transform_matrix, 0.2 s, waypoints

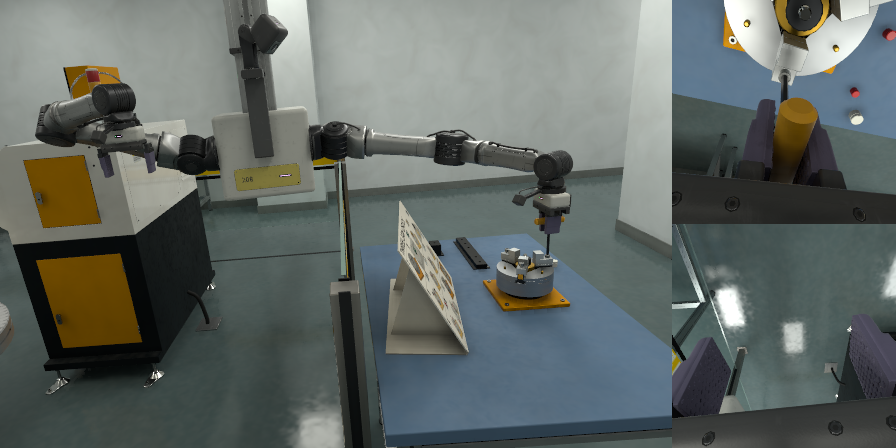R 364 -324 463, 0 0 -100, 0 -100 0, 94. L 439 763 199, 0 0 -100, -100 4 0, 17. Base. Camera 1543 85 628, -95 8 -30, 11 99 -9
right matrix: 1.000 0.000 0.000 0.364 0.000 -1.000 0.000 -0.324 0.000 0.000 -1.000 0.463; gripper: 0.094
left matrix: -0.037 -0.999 0.000 0.439 -0.999 0.037 0.001 0.763 -0.001 0.000 -1.000 0.199; gripper: 0.017
base: 0.000 0.000 0.000

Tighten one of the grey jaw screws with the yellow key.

right matrix: 1.000 0.000 0.000 0.364 0.000 -1.000 0.000 -0.325 0.000 0.000 -1.000 0.463
left matrix: 0.033 -0.999 0.000 0.439 -0.999 -0.033 0.001 0.763 -0.001 0.000 -1.000 0.200; gripper: 0.008
